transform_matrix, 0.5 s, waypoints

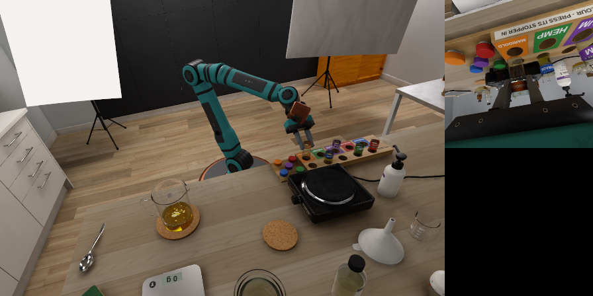R 487 166 998, 79 -5 -61, 6 100 0, 31. Base. Camera 1167 -327 1603, -79 17 -59, 28 95 -12
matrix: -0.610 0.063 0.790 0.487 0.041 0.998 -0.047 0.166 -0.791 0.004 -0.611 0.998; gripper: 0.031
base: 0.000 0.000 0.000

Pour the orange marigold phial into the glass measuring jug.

matrix: -0.614 0.063 0.787 0.486 0.042 0.998 -0.048 0.171 -0.788 0.004 -0.616 0.996; gripper: 0.021
